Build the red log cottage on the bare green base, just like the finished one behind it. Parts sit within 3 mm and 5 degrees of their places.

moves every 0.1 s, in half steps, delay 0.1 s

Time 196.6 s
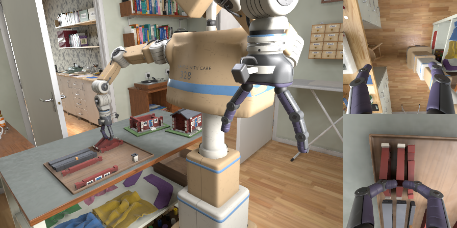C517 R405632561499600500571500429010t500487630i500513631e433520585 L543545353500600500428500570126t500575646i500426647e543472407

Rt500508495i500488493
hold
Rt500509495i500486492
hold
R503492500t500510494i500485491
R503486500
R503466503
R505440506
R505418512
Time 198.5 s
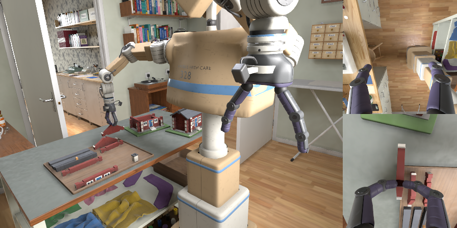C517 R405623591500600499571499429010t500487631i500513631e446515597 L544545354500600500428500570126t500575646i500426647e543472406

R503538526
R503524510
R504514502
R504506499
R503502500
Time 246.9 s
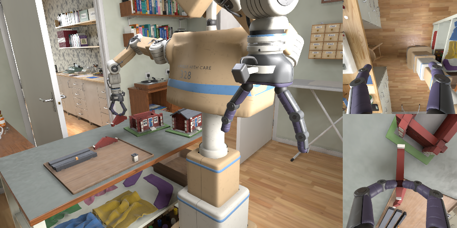C517 R415608604499600501594501465010t500486630i500513631e458503604 L544545354500600500428500570126t500575646i500426647e543472406

R553470544500432500500
R560490549500426500500
R562502552499424498500
R560508549500428500500
R552512543500436500500
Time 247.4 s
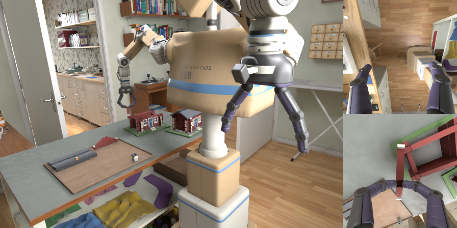C517 R428602616500600500596500526010t500486630i500513631e468493606 L544545354500600500428500570126t500575646i500426647e543472406

R540516532500450500500
R525516518500470500500
R511510507500488500500
R504504502
hold
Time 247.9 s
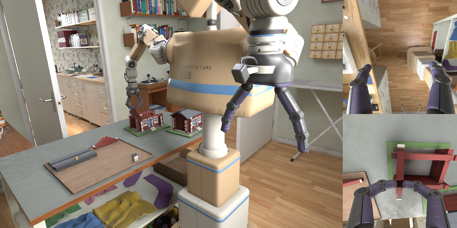C517 R437606623501600500580500560010t500486630i500513631e469492606 L544545354500600500428500570126t500575646i500426647e543472406

hold
hold
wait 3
R503500500
R503504500500500503500
R503510500
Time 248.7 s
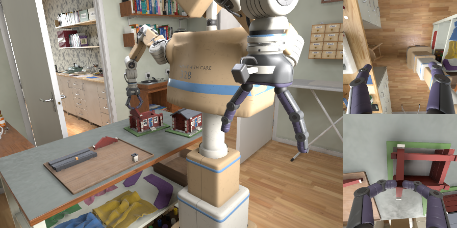C517 R437607623500600500580500560010t500486630i500513631e469493606 L544545353500600500428500570126t500575646i500426647e543472406

R503514500
R502512499
R503508500
R503502500
hold
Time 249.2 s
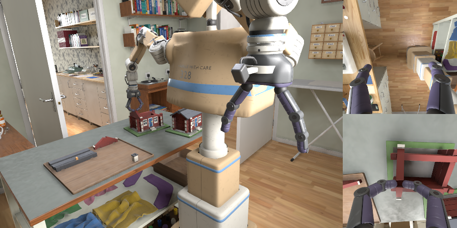C517 R436610623500600500580500560010t500486630i500513631e468495607 L543545353500600500428500570126t500575646i500426647e543472406

hold
R503500500t500505497i500493496
R503502500t500500499i500499500
Rt500498500i500502500
Rt500496500i500504500
hold
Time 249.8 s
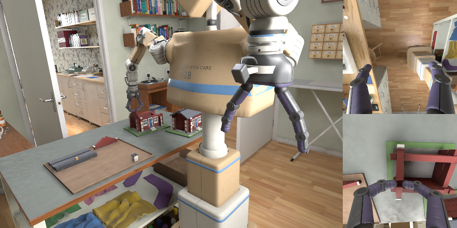C517 R436611623500600500580501560011t500486630i500513631e468496607 L544545353500600500428500570126t500575646i500426647e543472406

Rt500498500
hold
hold
Rt500501500
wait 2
R503490500
R500482497500502500500
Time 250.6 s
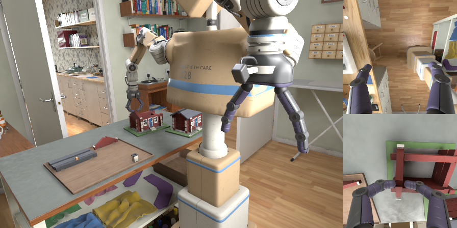C517 R436611623500600500580501560017t500483630i500517631e468496607 L544545353500600500428500570126t500575646i500426647e543472406

R494472487500510500500
R484470472500520500500
R469484448500538500500i500499499
R455504428500552500500e477522498
R446520417500560500500e463540497
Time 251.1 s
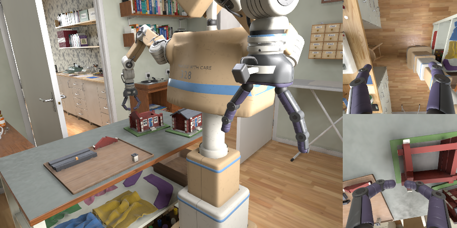C517 R431607615499600500591500542017t500483630i500516631e468493606 L544545353500600500428500570126t500575646i500426647e543472406

R445528413500562500500e450544490
R445532410500564500500e442548484
R447534412500564500500e441552479
R445532413500564500500
R445532413500564500500
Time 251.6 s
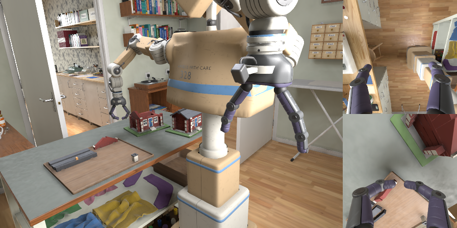C517 R416615592500600500599500487016t500483630i500516630e455504603 L543545353500600500428500570126t500575646i500426647e543472406

R445532413500564500500
R445534413500564500500
R451532423498558501500
R462530436498548501500
R477522460501530502500
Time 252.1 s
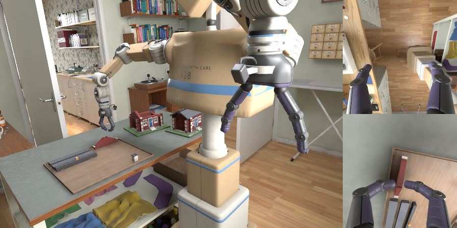C517 R402625571500600500578499437016t500483630i500516630e438516591 L543545353500600500428500570126t500575646i500426647e543472406

R490512482501514502500
R499504496
R503500500498502501500
hold
hold
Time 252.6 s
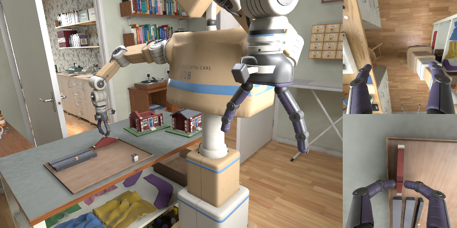C517 R399628567500600500571500430016t500483630i500516630e434519586 L544545353500600500428500570126t500575646i500426647e543472407

hold
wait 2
R503500500
R502504499
R503512497
R504518499
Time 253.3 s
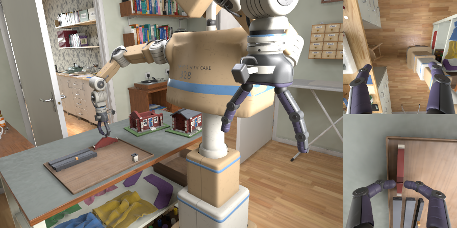C517 R399629567500600500571500430016t500483630i500516630e434519586 L544545353500600500428500570126t500575646i500426647e543472407

R503516500
R502508499
R503502500
hold
hold
